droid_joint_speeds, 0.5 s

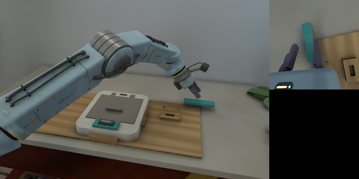R joints 41 64 22 52 -88 72 -108, 637 -493 72, -3 -67 -75, -100 5 0, 41. Torso joints 469. Base. Camera -192 -414 507, 87 18 -46, 20 -98 1

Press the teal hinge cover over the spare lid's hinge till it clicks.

[-0.01, 0.14, -0.03, -0.12, 0.00, -0.06, 0.02, 0.44, 0.000, 0.000, 0.000, 0.000]
